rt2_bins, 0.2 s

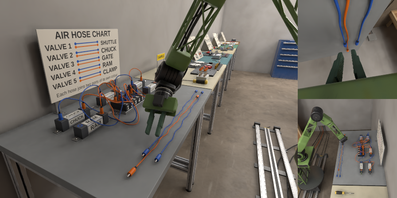R 676 261 47, -7 76 -64, -100 -10 0, 22. Base. Camera 472 704 371, 41 -83 -37, -90 -44 1

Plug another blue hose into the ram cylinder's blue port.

0 129 135 126 135 128 122 215 128 128 128
